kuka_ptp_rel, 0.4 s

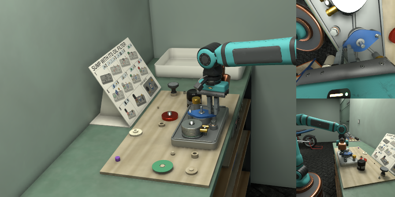R joints 28 -6 108 0 79 80, 528 -245 89, 0 0 -100, 95 -30 0, 12. Camera 385 1150 788, 25 -88 -41, -97 -23 -10

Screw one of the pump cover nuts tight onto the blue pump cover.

PTP_REL {A1 0.09, A2 0.00, A3 -0.11, A4 -0.01, A5 0.08, A6 -0.29}
GRIP(0.0)
